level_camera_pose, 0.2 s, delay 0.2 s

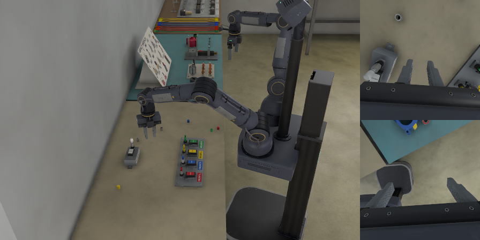R 290 931 2036, 0 100 0, 43 0 90, 110. L -180 1091 1460, 1 100 0, 96 0 26, 29. Base. Camera 1177, -2 57 82, 100 3 0
R572733759500600500543500590110 L455773615501600500596500526029 B500500500

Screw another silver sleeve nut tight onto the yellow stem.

L438778629501600500550500587029
